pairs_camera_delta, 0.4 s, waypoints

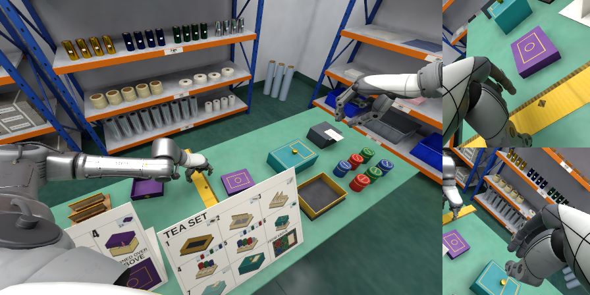R 327 -73 479, -11 59 80, -65 -65 39, 13, tips 16 37 133, 25 66 134, 6 66 134, -10 44 71. L -91 128 796, 0 70 72, -89 33 -32, 46, tips 12 -8 133, 16 -94 135, 6 -47 80, -11 -44 71. Base. Head 19 46. Camera 710, 0 -70 -72

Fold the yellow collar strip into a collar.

R: position x=+0 y=+0 z=+0 grip=+4 thumb thumb_x=-1 thumb_y=-4 thumb_z=+2 index index_x=+0 index_y=+2 index_z=+1 middle middle_x=+0 middle_y=+3 middle_z=+2 ring ring_x=+0 ring_y=+0 ring_z=+1 | L: position x=+3 y=+24 z=+29 grip=+1 thumb thumb_x=+0 thumb_y=+0 thumb_z=+0 index index_x=+0 index_y=+0 index_z=+0 middle middle_x=+0 middle_y=+0 middle_z=+0 ring ring_x=+0 ring_y=+1 ring_z=+0 | base forward=+0 left=+0 turn_left=+0.0 | head pan=-0.1 tilt=+0.0
